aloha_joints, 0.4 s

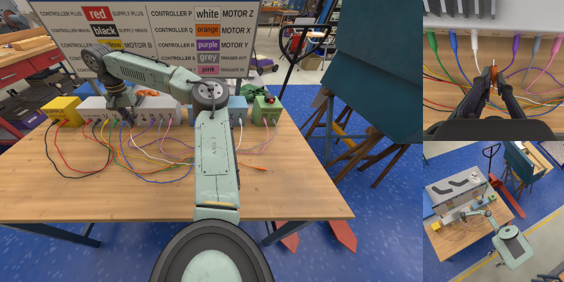R joints 5 108 -85 76 105 -99 70, 710 332 96, 1 -1 -100, 4 -100 1, 11. Torso joints 586. Base. Head 0 46. Camera 236 0 477, 69 0 -72, 0 -100 0
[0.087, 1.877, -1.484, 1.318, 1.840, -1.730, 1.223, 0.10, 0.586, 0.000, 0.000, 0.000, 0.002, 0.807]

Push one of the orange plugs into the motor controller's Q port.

[0.088, 1.830, -1.529, 1.299, 1.794, -1.678, 1.220, 0.00, 0.586, 0.000, 0.000, 0.000, 0.005, 0.805]
